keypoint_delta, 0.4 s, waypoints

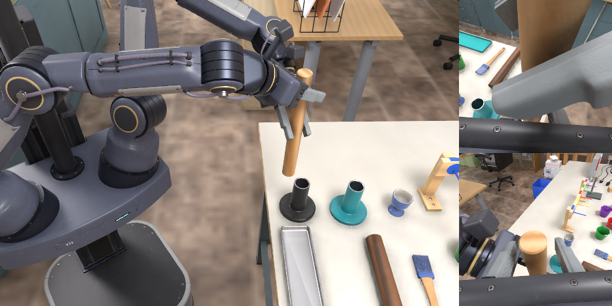R 154 437 624, 74 50 46, 53 0 -85, 56. L 146 539 607, 25 58 -78, -95 1 -30, 30. Camera 825, 0 70 71, 100 0 0

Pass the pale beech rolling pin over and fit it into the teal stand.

R484489490499501500499501500 L500500500528499509473499492
